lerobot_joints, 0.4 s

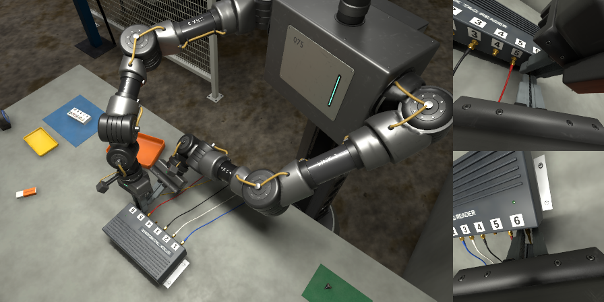R joints 85 18 -108 70 -52 7 -51, 634 -119 896, 11 30 -95, 27 -93 -26, 15. L joints 58 -14 -100 65 -10 -85 -49, 604 -125 899, 87 12 -48, 27 -93 26, 1. Torso joints 807. Base. Camera 668 384 1786, -34 -48 -81, -82 58 0
{"right_j1.pos": 84.7, "right_j2.pos": 18.1, "right_j3.pos": -108.4, "right_j4.pos": 69.8, "right_j5.pos": -51.8, "right_j6.pos": 7.3, "right_j7.pos": -50.5, "right_grip.pos": 13, "left_j1.pos": 58.4, "left_j2.pos": -13.7, "left_j3.pos": -99.6, "left_j4.pos": 64.9, "left_j5.pos": -10.5, "left_j6.pos": -85.4, "left_j7.pos": -49.4, "left_grip.pos": 1, "t1.pos": 807.0, "forward.pos": 0.0, "left.pos": 0.0, "turn_left.pos": 0.0}

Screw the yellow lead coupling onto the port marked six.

{"right_j1.pos": 88.4, "right_j2.pos": -1.6, "right_j3.pos": -119.5, "right_j4.pos": 64.7, "right_j5.pos": -70.8, "right_j6.pos": -9.8, "right_j7.pos": -38.8, "right_grip.pos": 0, "left_j1.pos": 58.3, "left_j2.pos": -14.0, "left_j3.pos": -99.6, "left_j4.pos": 64.6, "left_j5.pos": -10.5, "left_j6.pos": -85.4, "left_j7.pos": -49.4, "left_grip.pos": 0, "t1.pos": 806.9, "forward.pos": 0.1, "left.pos": 0.0, "turn_left.pos": 0.0}
